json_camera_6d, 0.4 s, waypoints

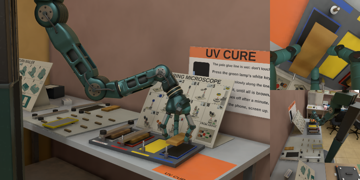R 158 174 1274, -2 98 18, -82 -12 56, 56, tips 0 -41 153, 30 17 152, -29 17 152. Base. Camera 467, 2 -98 -18
{"arm": {"position": [0.158, 0.174, 1.274], "rotation": [-0.571, 0.137, -0.809, -0.821, -0.121, 0.559], "gripper": 0.056, "thumb": [0.000, -0.041, 0.153], "index": [0.030, 0.017, 0.152], "middle": [-0.029, 0.017, 0.152]}, "base": [0.000, 0.000, 0.000]}

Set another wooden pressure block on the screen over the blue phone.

{"arm": {"position": [0.157, 0.206, 1.280], "rotation": [-0.571, 0.138, -0.809, -0.820, -0.118, 0.559], "gripper": 0.041, "thumb": [0.000, -0.029, 0.150], "index": [0.025, 0.010, 0.150], "middle": [-0.028, 0.011, 0.151]}, "base": [0.000, 0.000, 0.000]}
